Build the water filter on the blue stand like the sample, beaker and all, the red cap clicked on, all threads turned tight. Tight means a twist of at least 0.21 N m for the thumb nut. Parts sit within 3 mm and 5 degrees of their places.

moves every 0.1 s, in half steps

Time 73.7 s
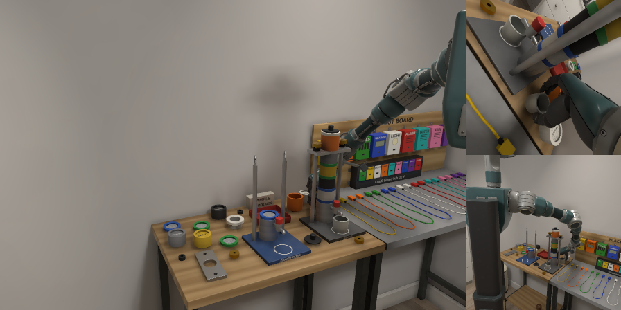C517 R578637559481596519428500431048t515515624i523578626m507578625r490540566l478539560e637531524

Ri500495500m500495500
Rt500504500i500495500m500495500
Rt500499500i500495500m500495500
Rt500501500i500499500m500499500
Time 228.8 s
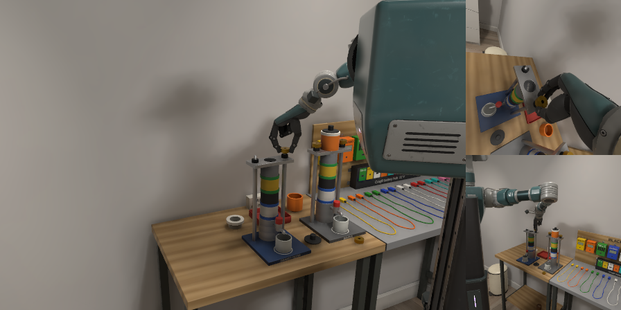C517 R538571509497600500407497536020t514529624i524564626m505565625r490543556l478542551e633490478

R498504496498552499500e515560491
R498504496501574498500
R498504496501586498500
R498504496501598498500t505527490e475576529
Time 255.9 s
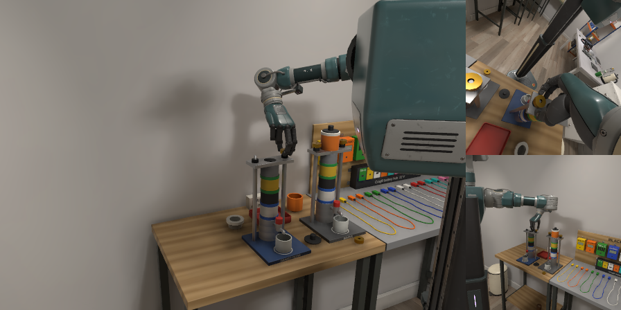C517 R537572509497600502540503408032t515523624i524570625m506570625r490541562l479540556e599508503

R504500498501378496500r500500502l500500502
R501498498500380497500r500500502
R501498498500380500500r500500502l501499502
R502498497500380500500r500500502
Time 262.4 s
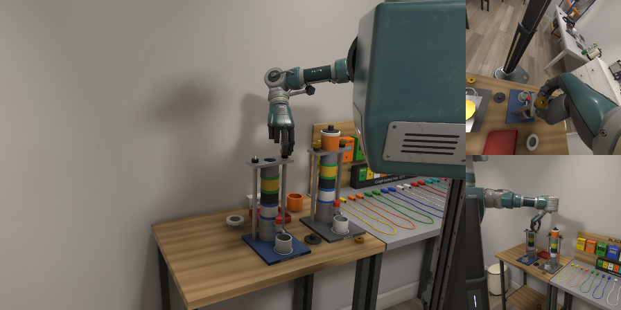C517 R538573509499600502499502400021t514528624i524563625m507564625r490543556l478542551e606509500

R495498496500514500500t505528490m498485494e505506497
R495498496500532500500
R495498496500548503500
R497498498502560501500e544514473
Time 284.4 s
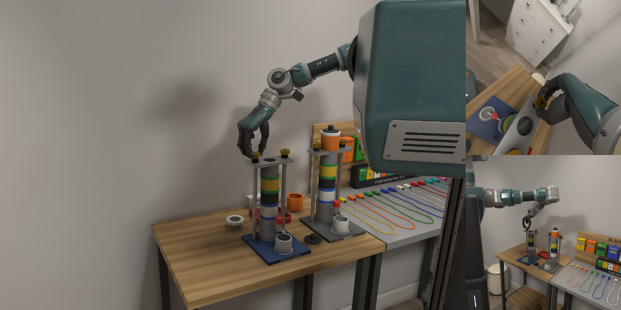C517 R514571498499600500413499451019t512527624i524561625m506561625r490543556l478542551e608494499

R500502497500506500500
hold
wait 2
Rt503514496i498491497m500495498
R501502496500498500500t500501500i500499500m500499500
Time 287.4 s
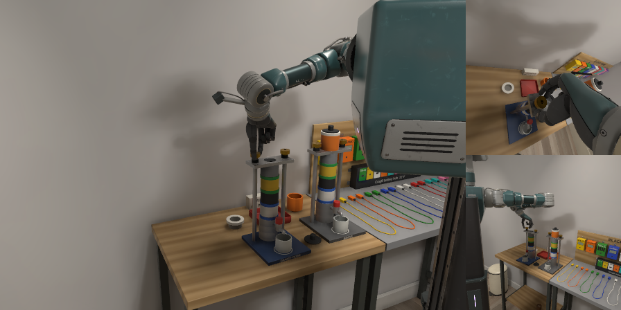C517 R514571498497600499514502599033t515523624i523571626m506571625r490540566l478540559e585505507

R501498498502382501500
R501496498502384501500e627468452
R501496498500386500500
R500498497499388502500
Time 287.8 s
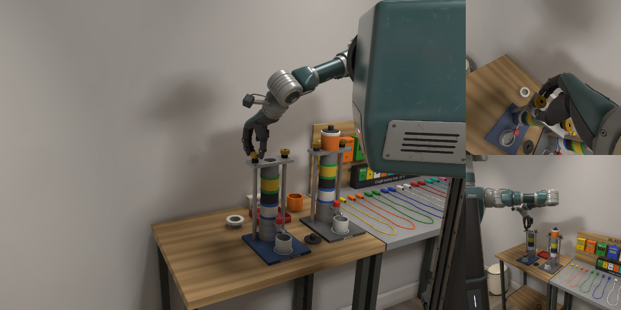C517 R515571497499600500438499578033t515523624i523571626m506571625r490540566l478540559e607499499

R498500499499398502500e560458463
R497498500499412502500
R496496502500446503500
R498498503500478503500
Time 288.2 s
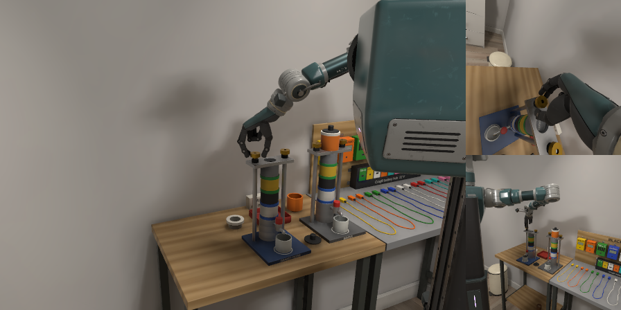C517 R514570497498600500405498530033t515523624i523571626m506571625r490540566l478540559e614491495

R500498500499496502500
hold
hold
hold
R498502496t500504500i500494499m500496500
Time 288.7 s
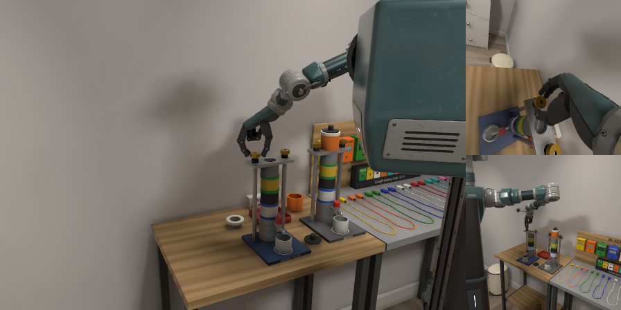C517 R514570498498600500404498528033t515523624i523571626m506571625r490540566l478540559e615490494

hold
R497502498t500504500i500495500m500496500
R497500498500506500500t500499500i500497500m500496500
R500502497498530499500t501509498i500497499m500497499r500500499l501500499
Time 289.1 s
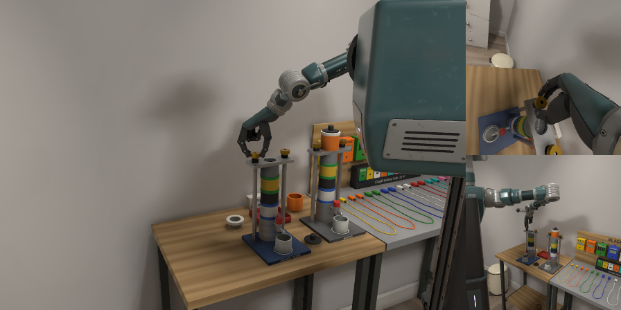C517 R514571498498600500404498529025t515525624i523565625m506566625r490540566l478540559e614491495

R500502497498560499500t502514496i499496498m500495498r500500497l501500497
R500502497500586500500t502514497e480542520
R497500498502602501500t503515496i499493498m500495498r500500497
R497498498502612501500t503517495i499491498m500493497r500500497l501500498
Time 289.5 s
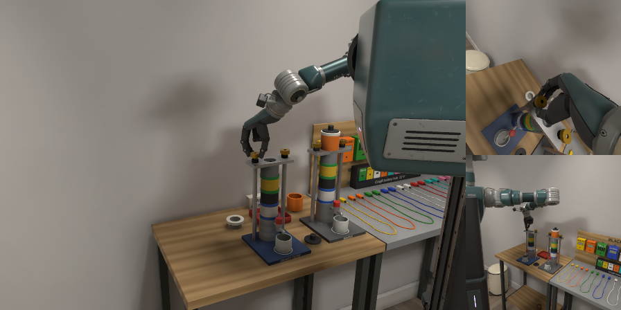C517 R514571498497600498432500573022t514528624i523565625m506565624r490540563l479540557e610498498

R497500500501616498500t503520493i499489497m500492496l501501498
R497500500501618498500t504523492i498488497m500490496r500500497l500500498
R498500499501620498500t504526491i498487496m500490496r500500497l500500498
R498500499501622498500t505527490l500500498
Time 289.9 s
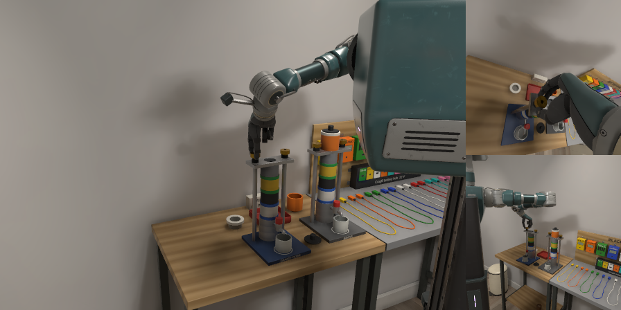C517 R514572498496600498506502600021t513528623i523564625m506564624r490540560l479540554e587504507

R498500499500622497500r500501498l500501498
R500500497500620497500l500501498
R500500497498620499500
R500500497498620499500t506525491i498489496r499501499l500501499
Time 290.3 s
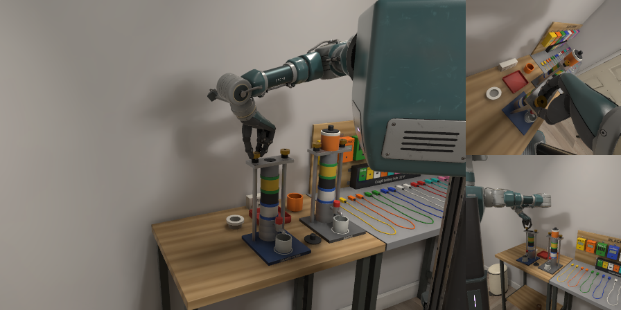C517 R514572498496600500578503562020t513529623i523564625m506564624r490541558l479541552e571508509

R502500497498622499500t506523492m499491496l500501499e472502501
R502500497498622499500
R502500497500622500500r500501499
R502500497499620502500
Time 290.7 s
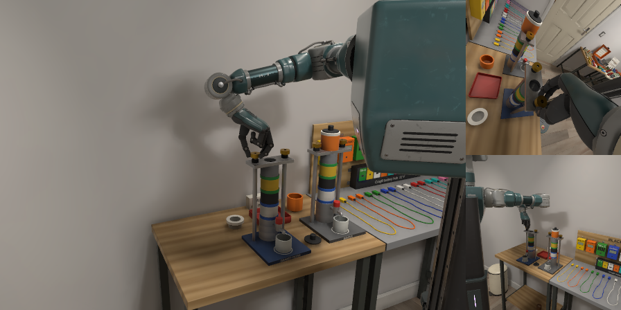C517 R514572498497600501599503484020t515529623i523565625m505564624r490542557l478542551e567508509

R501500496499622502500t504524491i499487496m500491496r500502499
R501500496497622500500
R501500496499622502500t504526490m500490496
R501498496499620502500
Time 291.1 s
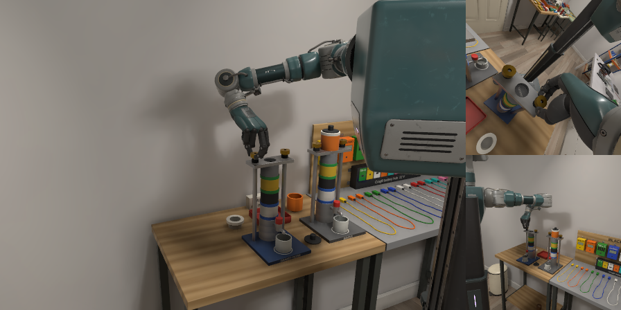C517 R514572498498600502554502416020t515529623i524565625m505564624r490543556l478542551e576507509

R502498494499622502500
R501500496499622502500
R501500496500622503500t504525491m500491497e597474477
R501498496500620503500
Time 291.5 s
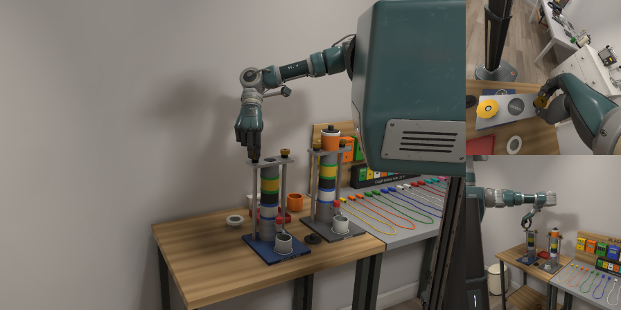C517 R514572498499600502474501403020t515529623i524565625m505563624r490543556l478542551e593502505

R501498496499620504500t504524492m500492497e595476463
R499500494498612503500t504523492i498488496
R499498494500598503500t504521493i498489497m500493497
R498498496499566502500
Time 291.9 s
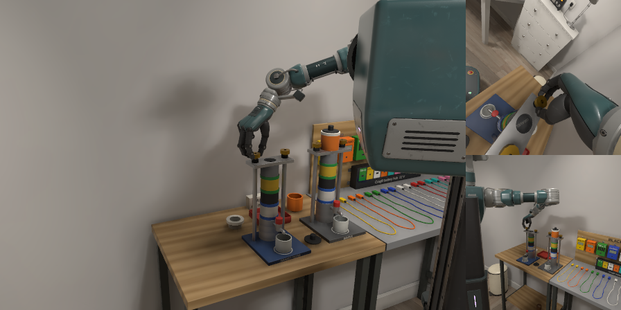C517 R514571498499600500415499448020t514529623i524565625m505564624r490543556l478542551e609496499

hold
Rt504520493
hold
R497498495502500501500
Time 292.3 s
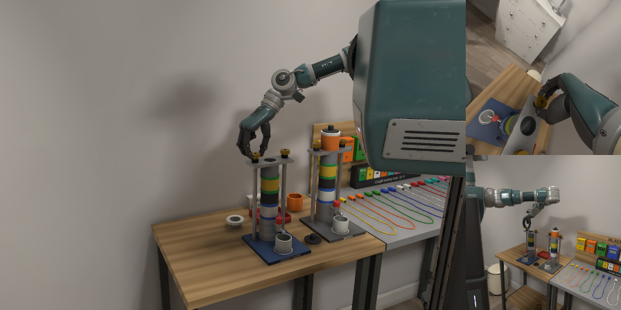C517 R514571498498600500409498459021t514528623i523565625m505564624r490543556l478542551e611495497

Rt504523492i498489496m500492497
Rt504524492i498488496
Rt503516496i499492498m500495498
R498498496t501504499i500498499m500499499
Rt500499500i500501500m500501500
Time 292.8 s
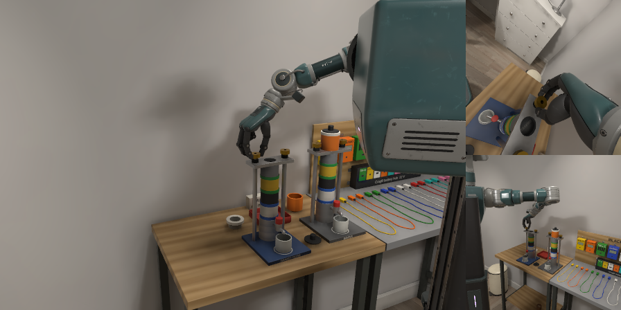C517 R514571498498600500409498459022t514527624i523565625m505564624r490543556l478542551e611494497

R498498496500498500500t500499500i500502500m500502500
R498498496500488500500t500499499i500502500m500502500
R500500497502460501500t500499499i500503500m500503500
R500500497502430501500t501499499
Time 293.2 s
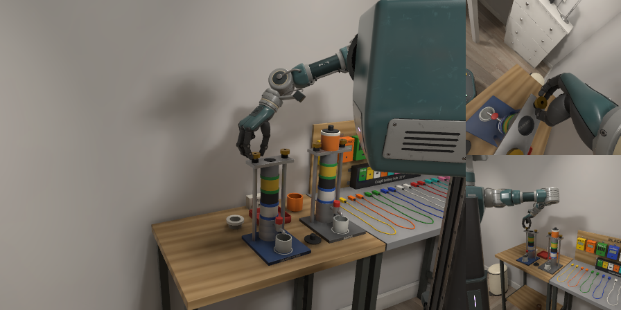C517 R514571498498600501417499444028t514524623i523567625m505566624r490543556l478542551e609496498

R498500499500404500500
R498498499500388500500t501499500m500501500r500499502l500499501
R500498497500382500500t500499501i500501501m500502501r500500504l501497503
R501498496500382500500m501502501r500498505l501498505
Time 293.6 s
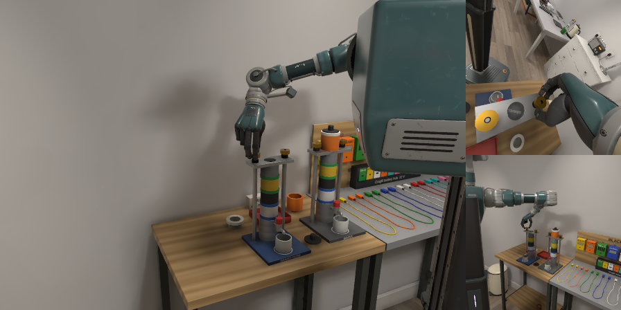C517 R514571498497600501479500402031t515523623i523569625m505568625r490543559l478540553e595501505

R502498497501382498500t500500501i501501500m501502501r500499503
R502498497501382498500r500497504l500500502
R502500497501382498500m500501500r500499504l500500502
R504500498501382498500i500501500r500499505e427516509
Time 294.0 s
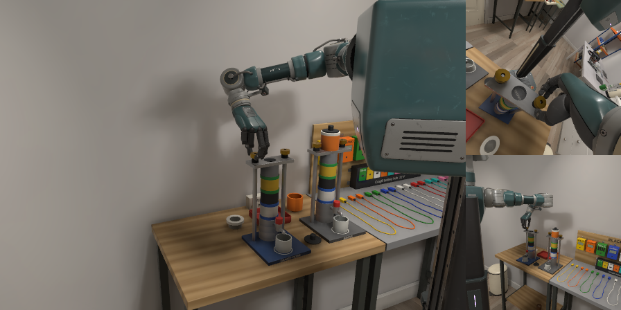C517 R514572498497600500557502418031t515523624i524570625m506570625r490540564l478539556e578506508

R503500500503380500500r500500502l500500502
R503498500503380500500r500500502l500500502
R502500497503382500500
R502500497503382500500
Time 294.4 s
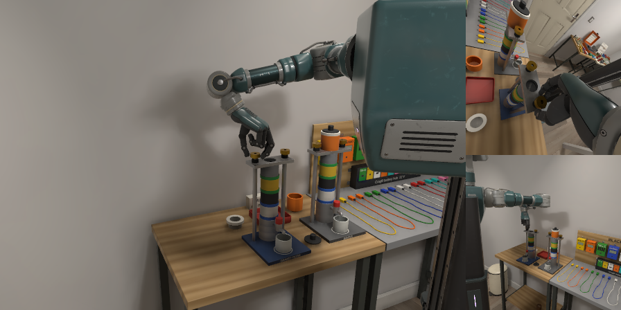C517 R514572498496600500599504486032t515523624i524570625m506570625r490540566l478539559e568508509

R501500498503382500500l501500501
R501500498501382498500
R501500498500382500500
R502500497500382500500
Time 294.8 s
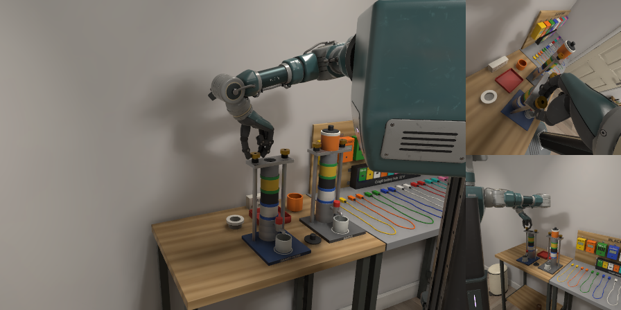C517 R514572498496600499577504564032t515523624i524570625m506570625r490540566l479539559e570508509

R502498497500384500500
R500498497500384500500
R498498499502382501500
R501498498502382501500
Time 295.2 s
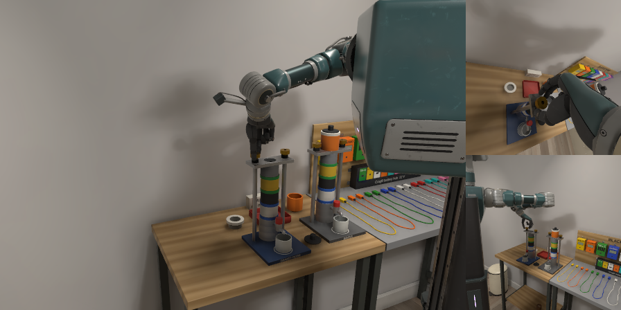C517 R514572498497600498506502600032t515523624i524570625m506570625r490540566l479539559e584505507

R501498498502382501500e627472465
R501498498502382501500
R500498497499384502500e615472448
R501496498499390502500
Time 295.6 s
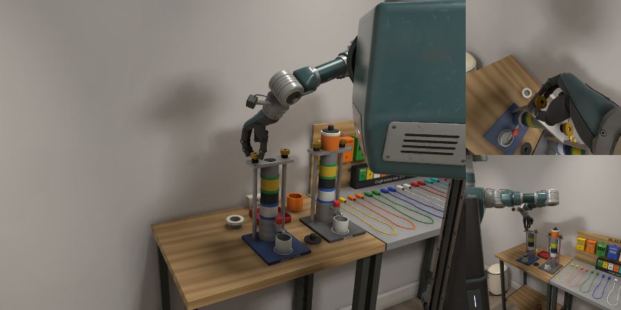C517 R514571498499600499431500573032t515523624i524570625m506570625r490540566l479539559e607499500

R498498499499400502500
R500500500500418503500
R497498500499452504500
hold
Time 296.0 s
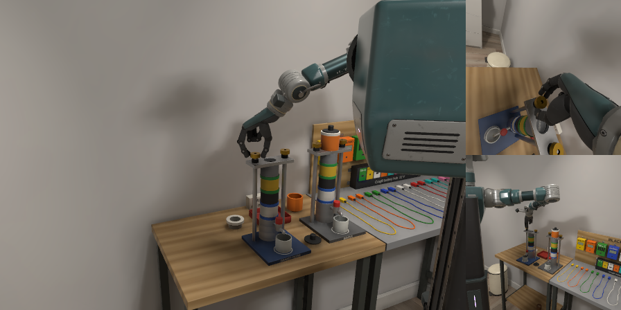C517 R514571498498600499406498533032t515523624i524570625m506570625r490540566l479539559e614492495

R498498499
hold
hold
Rt500504500i500496500m500495500
hold
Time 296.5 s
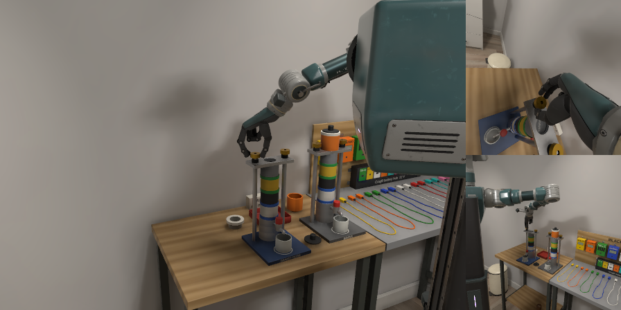C517 R514571498497600499406498534029t515524624i524568625m506568625r490540566l479539559e615492495

R500498497t500504500i500496500
R500498497t501500500m500499500
R500500497500520497500t501508498i499498499m500498499r500500499l500500499
R500502497500550497500t502518495i499493498m500493497r500500497l500500498
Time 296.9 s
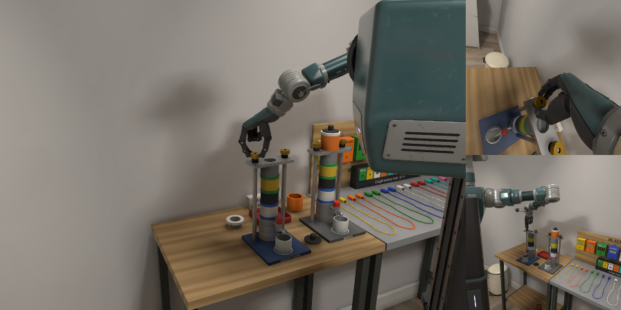C517 R514571498498600499409499542024t515527624i523566625m506565625r490540566l479539559e614492495

R500502497501582498500t502521493i499491497m500491496l500500497e475538521
R498500499502604501500t503521494r500500497
R498498499502616501500t503522493i498489497m499490496r500500497l501501498
R497500500501620498500t504525491i498488496m499489495r500500497l501501498
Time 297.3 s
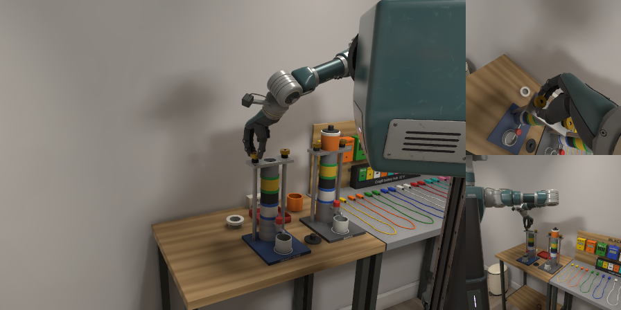C517 R515571498497600498459500591021t514529624i524565625m506564624r490540562l479540556e605499501

R497500500501620498500t504527490i498487496m499488495r500500497l501501498
R497498500501620498500t504529489i498486495m500487495r500500497l500500498
R498498499501620498500i498486496l500500498
R500500500500620497500r500501497l500500498
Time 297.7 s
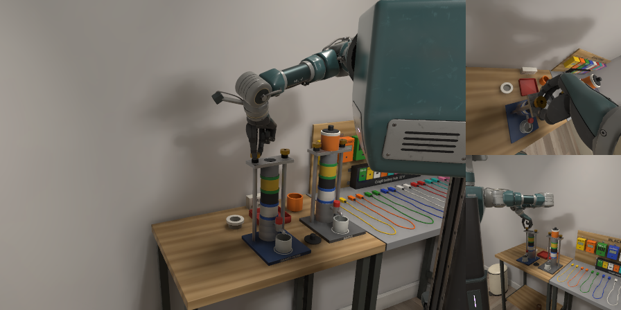C517 R515572498496600499539503592020t513528624i523564625m506563624r490540559l479540553e581506508

R500500500500620497500t506528490i498488497m499489496l500501498
R501500498500620497500t506525491i499490497m499490496e436508503
R500500497501620498500t506522493i499491497m500491497r500501499l500501499
R501500498500620500500t505519494i499492497m500493497
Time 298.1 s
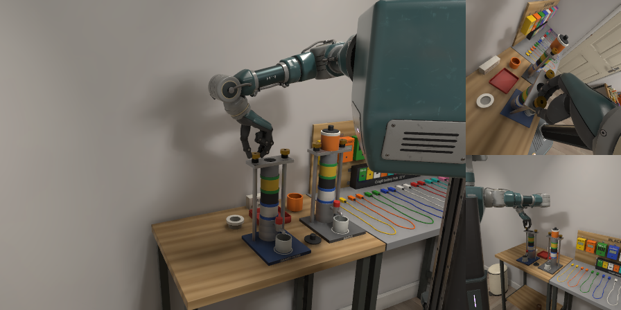C517 R514572498497600500594503534021t513528624i524564625m506563625r490541557l478541551e568508509

R501500498500620500500t505517495i499493498r499501499
R501500498498620499500t505516496m500494498r499501499
R502500497498620499500t505515496
R502500497499622502500t504517495m500493497r500501499
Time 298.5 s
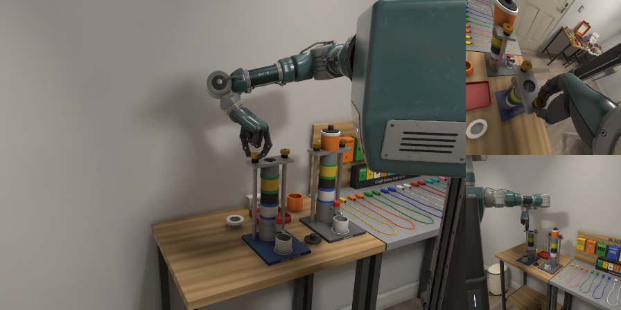C517 R514572498498600501589502454021t515528624i524565625m506564625r490542556l478542551e569508509

R502500497500622503500t504518495i499491498m500492497
R504500498500620500500t504520494i498490497
R502500497500620500500t504522493i498489496m500491496
R502500497499620502500i498490497
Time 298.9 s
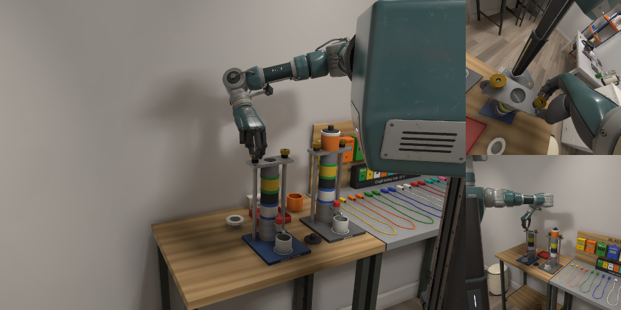C517 R514572498499600502525502403021t515528624i523564625m506563624r490543556l478542551e580506508

R502500497500620503500t504521493m499492497
R502500497499620502500t504523493m499492497e594476477
R502500497499622502500
R502500497500622503500e595476463
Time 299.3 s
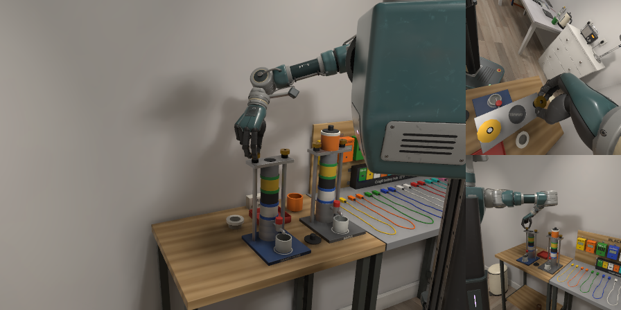C517 R514571498499600501446500416021t515528624i523565625m505563624r490543556l478542551e598501504

R502500497502612501500
R501498496500598503500t504520494
R501498496499568502500
R501498496499534502500t504518494i499491497m500493497
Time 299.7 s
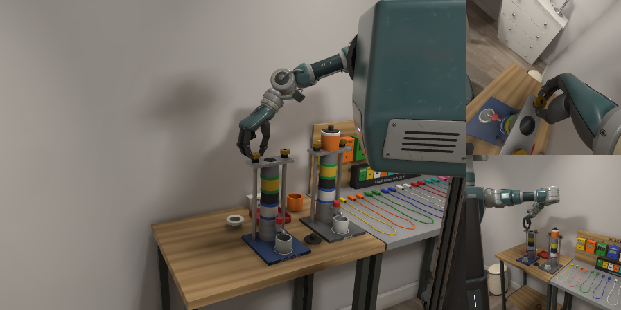C517 R514571498499600500409499459021t515528624i523565625m505563625r490543556l478542551e610495498

Rt504518495
Rt504517495
R499498494t503518494
Rt502513496i499493498m500495498
R499498494502498501500t501504499i500498499m500499499
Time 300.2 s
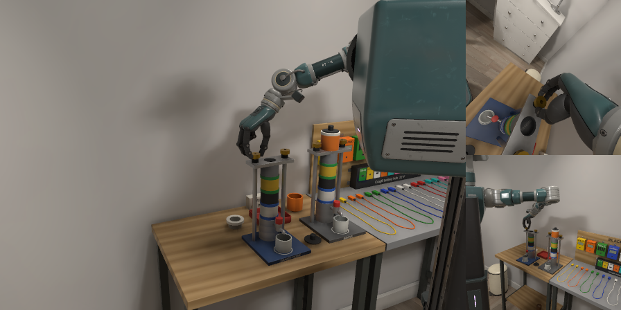C517 R514571498499600500408499461021t515527624i523565625m505563624r490543556l478542551e611494497

Rt500499500i500501500m500501500
R501498496500498500500t500499500i500502500m500502500
R501498496500490500500t500499500i500502500m500502500
R500500497500462500500t501499500i500503500m500503500
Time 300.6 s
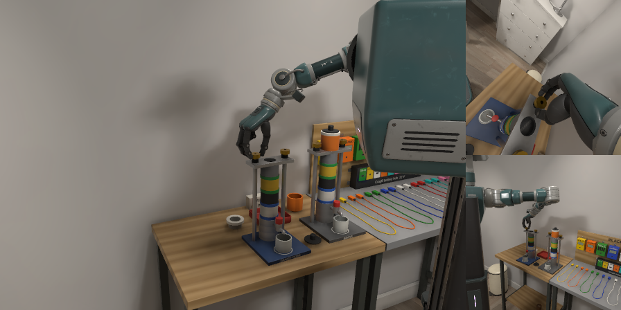C517 R514571498498600500410499456026t514525624i523567625m505565625r490543556l478542551e610494497

R500500497500432500500t501497500m500503500
R498500499500406500500e438538533
R498500499500390500500t500498500m500502500r500499501l500499501
R500498497500382500500i500501500m500502500r500497503l500498504
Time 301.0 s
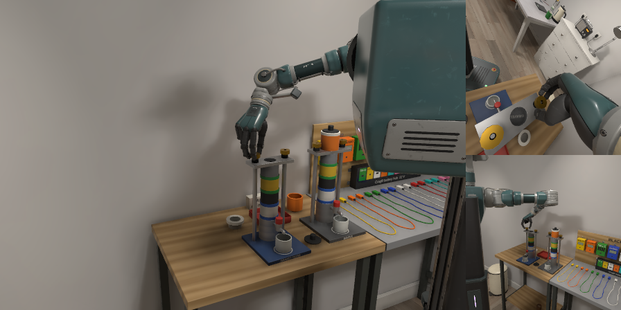C517 R514571498498600501457500410031t515523624i523569625m505568625r490542556l478541552e600500503

R501498496500382500500m501502500r500498506l500499503
R502498497500382500500t500501500r500499504l501499506
R501500498501382498500i500501500r500500503l501499504
R501500498501380498500r500500502l501499504
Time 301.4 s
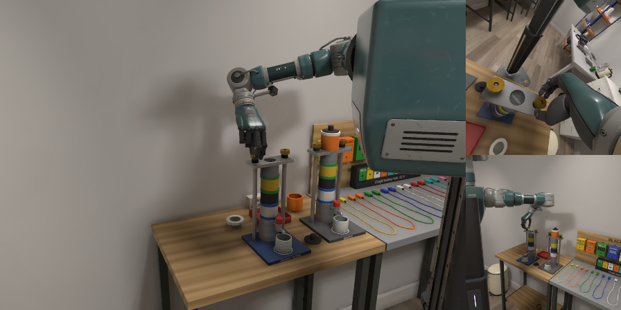C517 R514572498497600501536502407032t515523624i524570625m506570625r490540562l479539557e582505508

R501500498501380498500r500500502l500500502
R504500498501382498500r500500502
R504498498503382500500r500500502l500500501e455506503
R504498498503382500500r500500502
